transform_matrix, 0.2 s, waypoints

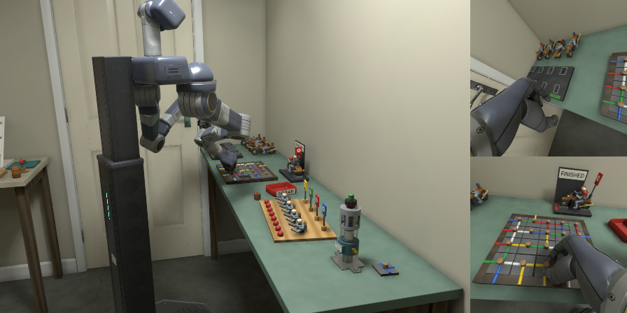R 486 223 33, 27 41 -87, 78 -63 -5, 2, tips 16 35 124, 16 59 126, 6 45 64, -10 41 57, -22 42 52. L 503 468 172, 0 0 -100, -91 -42 0, 20, tips 15 -22 125, 15 -72 126, 6 -44 74, -10 -40 66, -21 -40 59. Base. Camera -519 -1276 566, 55 79 -25, 82 -58 -2
right matrix: 0.566 0.778 0.273 0.486 0.660 -0.626 0.415 0.223 0.493 -0.055 -0.868 0.033; gripper: 0.002; thumb: 0.016 0.035 0.124; index: 0.016 0.059 0.126; middle: 0.006 0.045 0.064; ring: -0.010 0.041 0.057; little: -0.022 0.042 0.052
left matrix: 0.419 -0.908 0.005 0.503 -0.908 -0.419 -0.001 0.468 0.003 -0.004 -1.000 0.172; gripper: 0.020; thumb: 0.015 -0.022 0.125; index: 0.015 -0.072 0.126; middle: 0.006 -0.044 0.074; ring: -0.010 -0.040 0.066; little: -0.021 -0.040 0.059
base: 0.000 0.000 0.000

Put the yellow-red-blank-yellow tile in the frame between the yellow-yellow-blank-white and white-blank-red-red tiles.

right matrix: 0.579 0.776 0.250 0.487 0.665 -0.627 0.406 0.224 0.472 -0.069 -0.879 0.031; gripper: 0.000; thumb: 0.016 0.042 0.122; index: 0.017 0.052 0.123; ring: -0.011 0.042 0.057; little: -0.021 0.041 0.053
left thumb: 0.015 -0.023 0.125; index: 0.015 -0.071 0.126; middle: 0.007 -0.043 0.073; ring: -0.010 -0.040 0.065; little: -0.022 -0.040 0.059
